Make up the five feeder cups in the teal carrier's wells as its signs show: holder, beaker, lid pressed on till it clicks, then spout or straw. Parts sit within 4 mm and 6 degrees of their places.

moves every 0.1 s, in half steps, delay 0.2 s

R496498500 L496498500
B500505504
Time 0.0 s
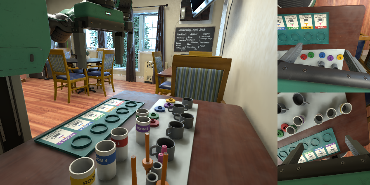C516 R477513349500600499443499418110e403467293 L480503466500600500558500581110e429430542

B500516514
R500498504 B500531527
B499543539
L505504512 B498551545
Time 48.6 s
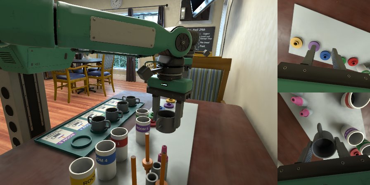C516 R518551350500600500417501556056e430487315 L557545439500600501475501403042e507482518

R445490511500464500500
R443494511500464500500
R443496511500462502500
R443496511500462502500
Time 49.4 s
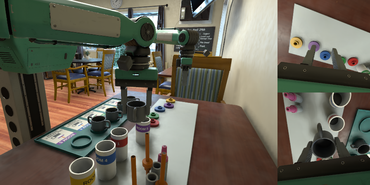C516 R495548355501600500400501504056e416485303 L557545439500600501475501403042e507482518

R443502513500464502500
R445504513500464502500
R445506513500462500500e477496487
R443506513500462500500
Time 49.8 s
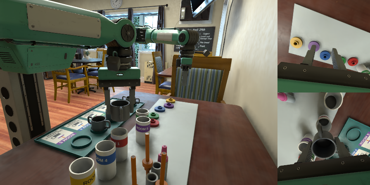C516 R483549358500600500403500477056e410486299 L557545439500600501475501403042e507482518

R443506511500464500500
R445508511500464500500
R445510511500464500500
R445512511500464500500
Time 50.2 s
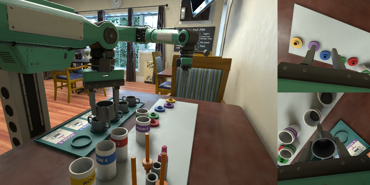C516 R471551360500600500413500450056e403485296 L557545439500600501475501403042e507482518

R447514513500462500500
R447518513500462502500
R451524511500464502500
R458532508500464500500
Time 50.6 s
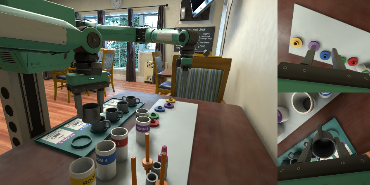C516 R460554363500600500431500428056e398487293 L557545439500600501475501403042e507482518

R474542505500464500500
R490548503500466500500
R498544502500476500500e508514504
R500534502500488500500
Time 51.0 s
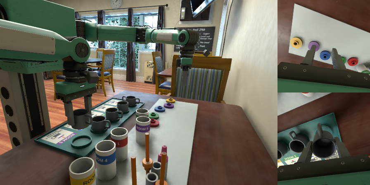C516 R453562364500600500453500412056e395491293 L557545439500600501475501403042e507482518

R500518502
hold
hold
R498498500
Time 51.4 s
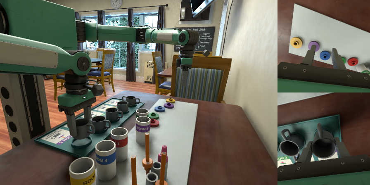C516 R453568364500600500461500408056e396492293 L557545439500600501475501403042e507482518

hold
hold
hold
R498498502
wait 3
R496518504
R494538506
R496540506
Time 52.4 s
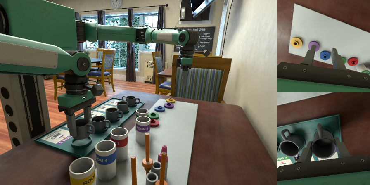C516 R453569365500600500460500408056e396493294 L557545439500600501475501403042e507482518

R498528502
R498514502
hold
hold
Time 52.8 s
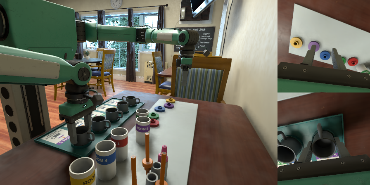C516 R452576365499600500460500408056e397497294 L557545439500600501475501403042e507482518

hold
R498500502500500498515
hold
hold
hold
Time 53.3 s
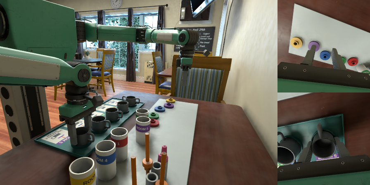C516 R452577365500600500460500408070e397497294 L557545439500600501475501403042e507483518

R498486500
R498462500
R500446496500502500500
R505442488500508500500
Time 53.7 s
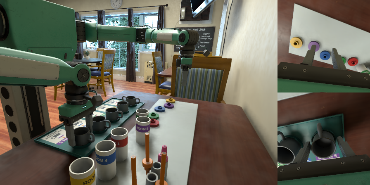C516 R452575365500600500460500408071e396495294 L557545439500600501475501403042e507482518

R510450468500516500500
R519458443500526500500
R524466425500534500500e467472486
R528470419500536500500e469478488
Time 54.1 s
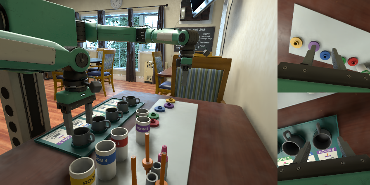C516 R454563360500600500453500412071e392490291 L557545439500600501475501403042e507482518

R528474419500534500500e470488490
R528478419500534500500e476490493
R528480417500536500500
R528480417500536500500
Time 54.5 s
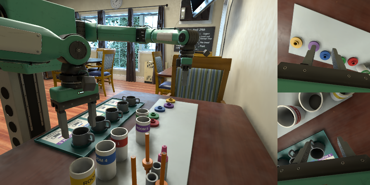C516 R461558343500600500431500427071e385486289 L557545439500600501475501403042e507483518

R530484418500534500500
R528490421500534500500
R524500435498528500500
R514510457498520500500
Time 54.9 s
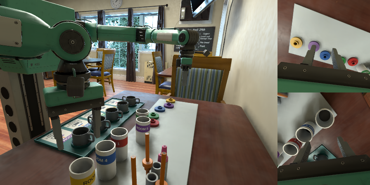C516 R467554324500600501414500448071e382485288 L557545439500600501475501403042e507483518

R507512478500512500500
R502506494
hold
R498498502
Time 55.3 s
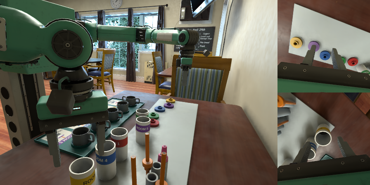C516 R470556316499600501408500460071e382486288 L557545439500600501475501403042e507483518

hold
R498510502
R500534500
R500548500
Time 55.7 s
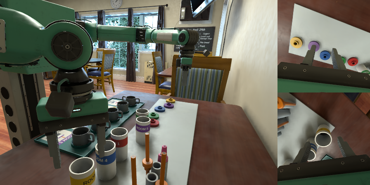C516 R470557316500600500408500460071e382486288 L557545439500600501475501403042e507483518

R500546500
R498532502
hold
hold
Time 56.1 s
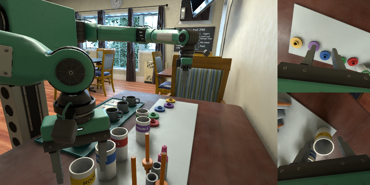C516 R471567316499600501408500460071e383490289 L557545439500600501475501403042e507483518

R500498502498500498472
hold
R498498500500500500500
hold
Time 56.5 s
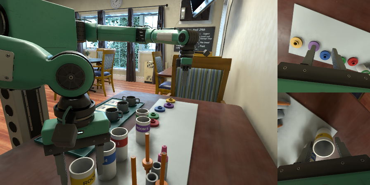C516 R471567316500600500408500460048e383490289 L557545439500600501475501403042e507483518

hold
R498498502500500500492
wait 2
R498472502e506484500
R498442502
R500412502
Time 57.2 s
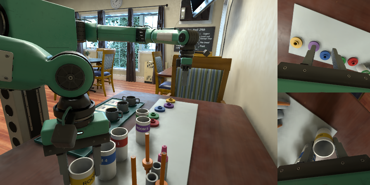C516 R470567316500600500408500460048e383489289 L557545439500600501475501403042e507483518

R498402504
R498410508
R499428520
R503454552
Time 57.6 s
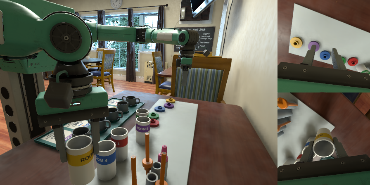C516 R471549316500600500408500460048e381482288 L557545439500600501475501403042e507482518

R507472585
R507486602e553492515 Le500502496
R506492606e561494519
R506494606e563498521
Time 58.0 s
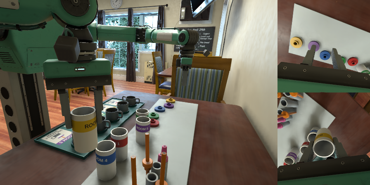C516 R472540329500600500408500460048e388480290 L557545439500600501475501403042e507482518

R508496607e567498526
R508500605
R506500606
R506500606
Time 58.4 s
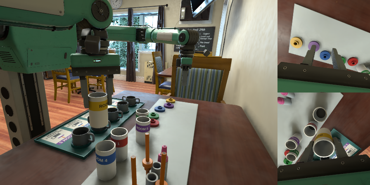C516 R474539352500600500408500460048e402479295 L557545439500600501475501403042e507482518

R506502606
R506504604
R506504604e577504556
R508504605e575498562
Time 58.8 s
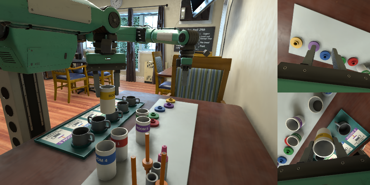C516 R475540375500600500408500460048e418480305 L557545439500600501475501403042e507482518

R508504605
R506506604
R506506604
R506508604
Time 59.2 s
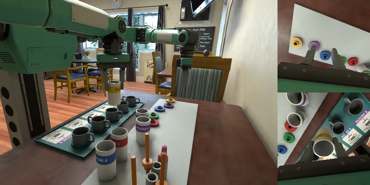C516 R477541398500600500408500460048e434480319 L557545439500600501475501403042e507482518

R504510604
R505514600
R505516590
R503524560
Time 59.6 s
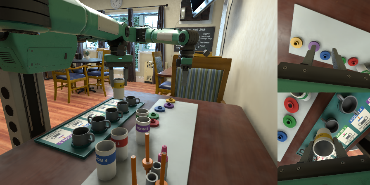C516 R479544421500600500408500460048e447482337 L557545439500600501475501403042e507482518

R500528528
R498518506
hold
hold
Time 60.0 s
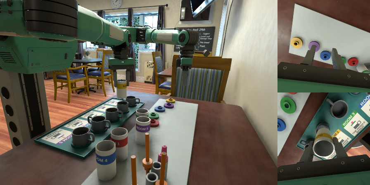C516 R480549432500600500408500460048e451486344 L557545439500600501475501403042e507482518

R498498500
R500500500500500502500
R502514502
R506530504
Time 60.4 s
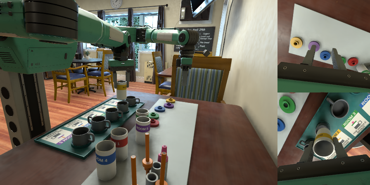C516 R480549432500600500408500460048e451486344 L557545439500600501475501403042e507482518

R504532502
R500528500
R498536500
R498546500
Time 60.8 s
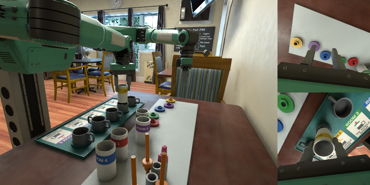C516 R481555433500600500408500460048e451489346 L557545439500600501475501403042e507482518

R498544500
R498532500
R496518500
hold
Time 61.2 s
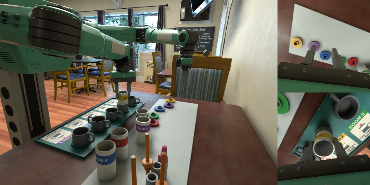C516 R481564433499600500408499460048e451494346 L557545439500600501475501403042e507482518

R498498498
hold
hold
hold
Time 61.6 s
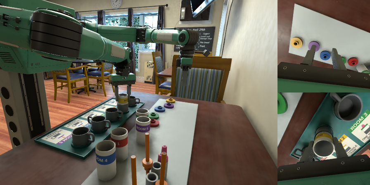C516 R481566433500600500408500460048e451495346 L557545439500600501475501403042e507482518

R498498500500500498515
hold
R496498498500500500500
hold
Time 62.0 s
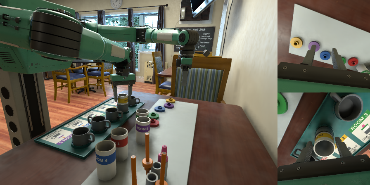C516 R481566433500600500408500460063e451495346 L557545439500600501475501403042e507482518

R498484500
R498460500
R500446494
R505444482
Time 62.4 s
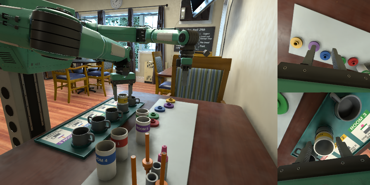C516 R481562433500600500408500460063e451493346 L557545439500600501475501403042e507482518

R516454459
R532470430
R541482410500500500506
R543490404
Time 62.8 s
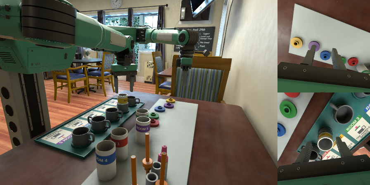C516 R486553424500600500408500460063e448487339 L557545439500600501475501403042e507482518

R541494406
R543496406
R543502408
R543508410
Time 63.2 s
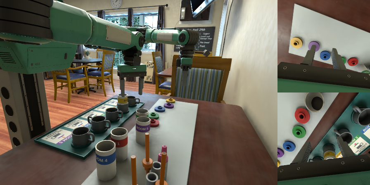C516 R496552404500600500408500460069e441486328 L557545439500600501475501403042e507482518

R534514426
R521520451
R509520474
hold
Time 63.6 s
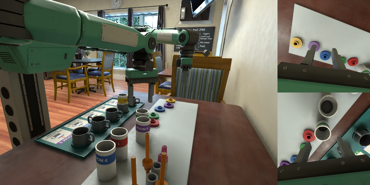C516 R503555388500600500408500460069e437487323 L557545439500600501475501403042e507482518

hold
hold
R498498500
R498502498
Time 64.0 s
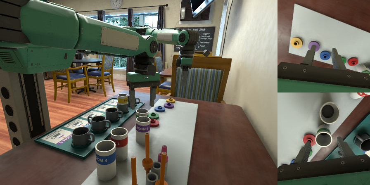C516 R504556387500600500408500460069e437488323 L557545439500600501475501403042e507482518

R498524498
R498546498
R498550500
R498540500
R498522500
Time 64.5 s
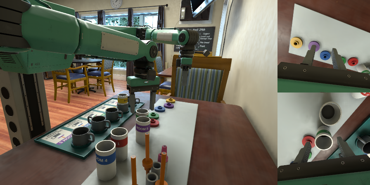C516 R504563386500600500408500460069e437492323 L557545439500600501475501403042e507482518

hold
hold
R498498500500500500474
hold
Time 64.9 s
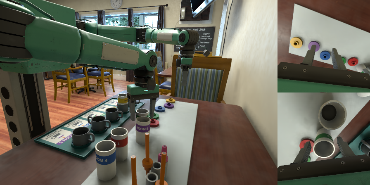C516 R504567387500600500408500460069e437494324 L557545439500600501475501403042e507482518

hold
hold
hold
hold
hold
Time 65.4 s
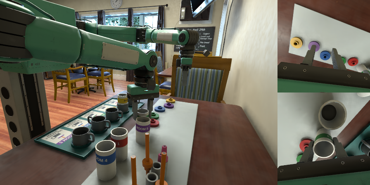C516 R504567387500600500408499460048e437494324 L557545439500600501475501403042e507482518

R498498500500500500493
R498498500500500500504
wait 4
R496474498
R496450500
R496432500
R490428505
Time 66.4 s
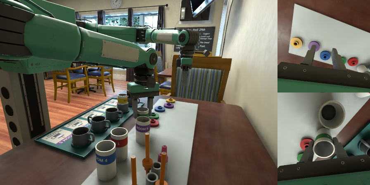C516 R504562386500600500408500460048e437491323 L557545439500600501475501403042e507482518

R469436520e498462494
R446448537
R429460548
R421472554
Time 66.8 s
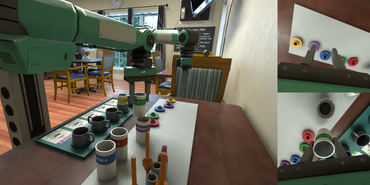C516 R498549391500600500408500460048e436483321 L557545439500600501475501403042e507483518

R419482558
R421488556
R423498554
R431506548
